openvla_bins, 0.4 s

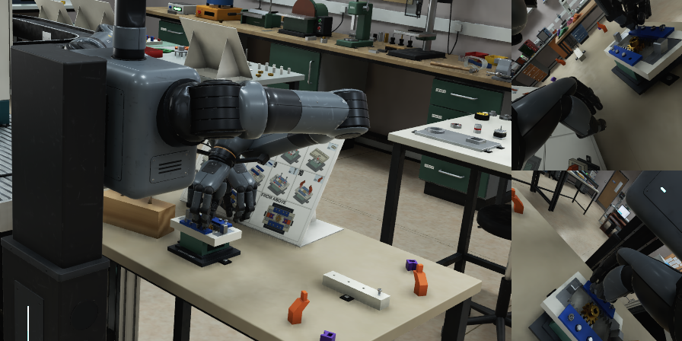R -113 113 1772, -16 97 18, -45 9 -89, 0, tips 18 42 122, 24 58 125, 6 55 125, -13 41 61. L -54 110 1972, -8 95 30, -66 -28 70, 19, tips 17 -29 123, 25 -64 125, 6 -64 125, -13 -41 67. Base. Camera 734, 8 -95 -29

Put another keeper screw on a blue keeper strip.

128 132 129 128 128 128 0 128 128 128 128 128 128 128 128 128 128 128 128 128 128 128 128 128 128 50 128 128 128 128 128 128 128 128 128 128 128 128 128 128 128
